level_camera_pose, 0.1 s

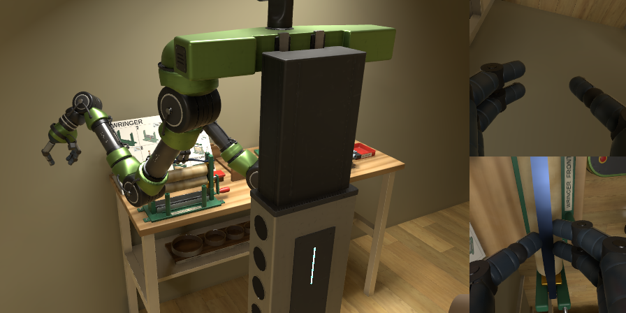R -195 638 1434, -9 99 -8, 47 -3 -88, 7, tips 0 -13 144, 12 11 146, -12 11 146. L -595 610 1348, -28 94 19, -80 -11 -59, 41, tips 0 29 146, 12 -29 147, -12 -29 147. Base. Camera 840, 0 40 92, 100 -1 0
R451660609491599492547497412007t500500500i500500500m500500500 L351652587472594519420489441041t500500500i500500500m500500500 B500500500

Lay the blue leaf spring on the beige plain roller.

Rt500498500i500501500m500501500
